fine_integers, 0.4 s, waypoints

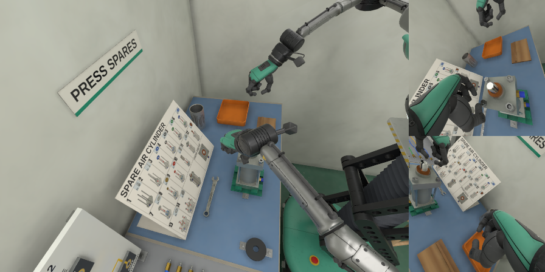R 481 -227 229, -1 1 -100, 90 43 0, 8, tips 17 30 106, 18 64 108, 6 44 74, -10 40 66, -21 39 60. L 514 73 209, 0 0 -100, -57 82 0, 10, tips 18 -29 106, 18 -64 108, 6 -44 74, -9 -40 66, -21 -39 60. Base. Camera 475 452 729, 25 -63 -74, -96 -26 -10
48090,-22656,22933,-16752,-26449,-63,831,1714,3043,10634,1765,6364,10766,647,4382,7388,-970,4049,6619,-2146,3909,5954,51440,7307,20869,-9385,29922,37,971,1795,-2940,10626,1783,-6430,10805,626,-4390,7435,-941,-3980,6596,-2088,-3871,5997,0,0,0

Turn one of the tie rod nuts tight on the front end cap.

48066,-22663,22947,-16755,-26452,-66,806,1726,3051,10632,1747,6346,10753,642,4307,7343,-970,4044,6589,-2112,3919,5902,50881,7360,22757,-17311,26160,-27,932,1848,-2979,10626,1750,-6386,10771,624,-4396,7444,-943,-3985,6595,-2066,-3863,6003,3,-10,1
